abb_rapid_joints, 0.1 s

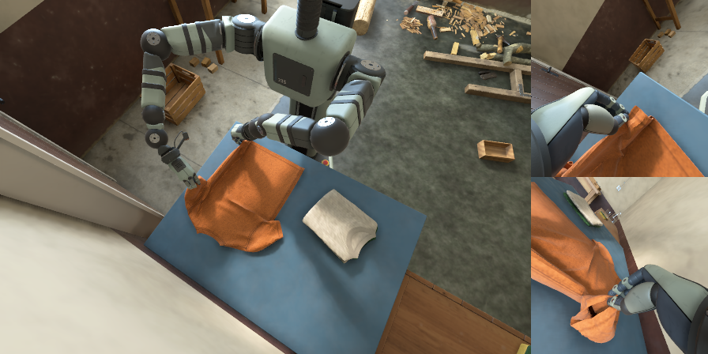R joints 105 46 53 87 8 -31 -100, 566 -140 921, 13 29 -95, 29 90 32, 0, tips 12 31 104, 18 42 105, 2 39 105, -11 38 102. L joints 110 6 61 119 22 7 -72, 312 -109 877, 0 0 -100, 1 100 0, 0, tips 15 -42 101, 17 -49 106, 4 -40 102, -10 -41 102. Torso joints 710. Base. Camera 690 267 1748, -30 -23 -93, -51 86 -5
T_ROB_R: MoveAbsJ [105.4,46.2,52.9,87.3,7.6,-31.1,-99.5], vmax, fine, tool0;
T_ROB_R: g_MoveTo 0.0;
T_ROB_R: Set_thumb [11.6,31.3,104.4];
T_ROB_R: Set_index [18.1,41.7,105.4];
T_ROB_R: Set_middle [2.0,39.0,105.1];
T_ROB_R: Set_ring [-10.6,38.4,102.2];
T_ROB_L: MoveAbsJ [110.0,5.9,60.7,118.6,22.0,6.8,-71.9], vmax, fine, tool0;
T_ROB_L: g_MoveTo 0.0;
T_ROB_L: Set_thumb [14.7,-41.6,101.0];
T_ROB_L: Set_index [17.4,-49.0,105.9];
T_ROB_L: Set_middle [3.9,-40.3,102.5];
T_ROB_L: Set_ring [-10.5,-40.7,101.9];
Set_torso [709.9];
Set_base [0.0,0.0,0.0];

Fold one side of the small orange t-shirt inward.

T_ROB_R: MoveAbsJ [105.4,46.3,53.0,87.3,7.6,-31.1,-99.5], vmax, fine, tool0;
T_ROB_R: Set_thumb [15.1,50.9,96.5];
T_ROB_R: Set_index [16.1,28.4,99.3];
T_ROB_R: Set_middle [3.6,33.4,102.1];
T_ROB_R: Set_ring [-10.6,39.1,102.2];
T_ROB_L: MoveAbsJ [110.0,5.8,60.7,118.5,22.0,6.7,-71.9], vmax, fine, tool0;
T_ROB_L: Set_thumb [18.1,-68.2,82.3];
T_ROB_L: Set_index [16.1,-24.9,93.5];
T_ROB_L: Set_middle [4.2,-35.2,99.8];
T_ROB_L: Set_ring [-10.5,-41.3,101.9];
Set_base [0.1,0.0,0.0];
